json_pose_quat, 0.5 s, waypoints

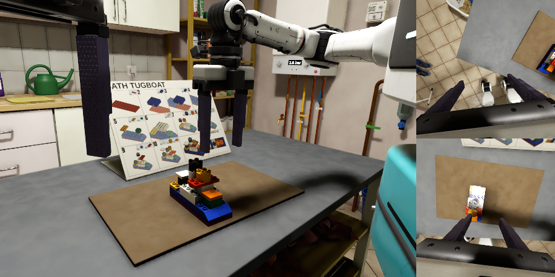R 384 -299 154, 0 1 -100, -58 -82 0, 80. L 430 99 234, 0 0 -100, 0 -100 0, 128. Base. Camera 236 251 318, 30 -92 -26, -95 -32 3
{"right": {"position": [0.384, -0.299, 0.154], "rotation": [0.003, -0.953, 0.303, 0.002], "gripper": 0.080}, "left": {"position": [0.430, 0.099, 0.234], "rotation": [0.001, 1.000, 0.000, 0.000], "gripper": 0.128}, "base": [0.000, 0.000, 0.000]}

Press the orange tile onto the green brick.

{"right": {"position": [0.384, -0.369, 0.183], "rotation": [0.000, -0.953, 0.303, 0.001]}, "left": {"position": [0.429, 0.099, 0.234]}}
